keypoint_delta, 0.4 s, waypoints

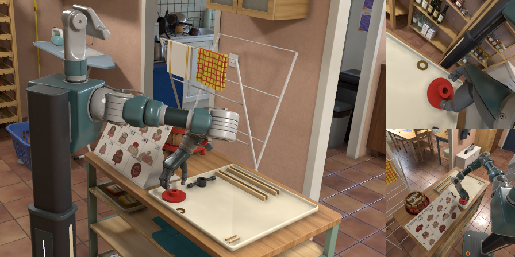R -26 842 1654, -1 100 0, -79 0 -61, 61, tips 15 9 125, 23 85 125, 7 85 125, -10 40 66, -22 39 60. Base. Camera 903, 2 35 94, 100 -5 0

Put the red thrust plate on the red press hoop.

R499521500490500491514501510t500508500i500491500m500491500r500500500l500500499 B500500500
